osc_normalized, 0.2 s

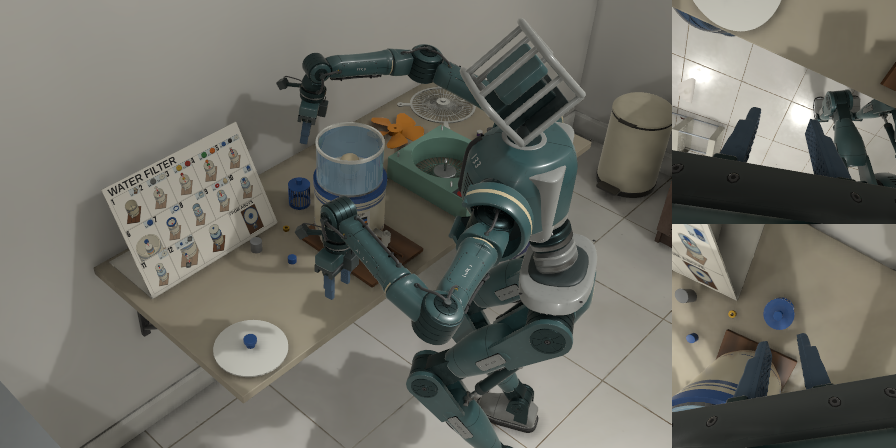R 613 -101 941, 15 6 -99, 22 -97 -3, 29. L 339 397 926, 1 -1 -100, -26 -97 0, 50. Base. Camera -133 1730 2297, 26 -72 -64, -94 -34 0

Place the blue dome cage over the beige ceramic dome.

[0.059, 0.027, -0.271, -0.001, -0.032, 0.207, 0.47, 0.000, 0.000, 0.000, 0.000, 0.000, 0.000, 0.09, 0.000, 0.000, 0.000]
